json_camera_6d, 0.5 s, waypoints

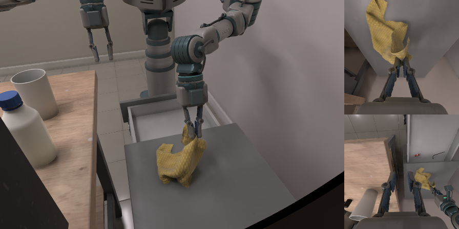R -212 -183 685, 6 87 48, 97 -17 17, 30. L 62 49 608, 11 94 31, 97 -17 18, 7. Camera 1139, -3 -79 -61
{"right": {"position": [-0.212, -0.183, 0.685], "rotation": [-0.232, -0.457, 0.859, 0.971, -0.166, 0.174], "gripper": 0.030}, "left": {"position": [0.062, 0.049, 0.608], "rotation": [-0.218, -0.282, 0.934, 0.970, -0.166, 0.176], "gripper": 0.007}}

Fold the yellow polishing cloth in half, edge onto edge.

{"right": {"position": [-0.213, -0.183, 0.685], "rotation": [-0.232, -0.457, 0.859, 0.971, -0.166, 0.174], "gripper": 0.030}, "left": {"position": [0.113, 0.068, 0.663], "rotation": [-0.222, -0.331, 0.917, 0.970, -0.170, 0.174], "gripper": 0.005}}
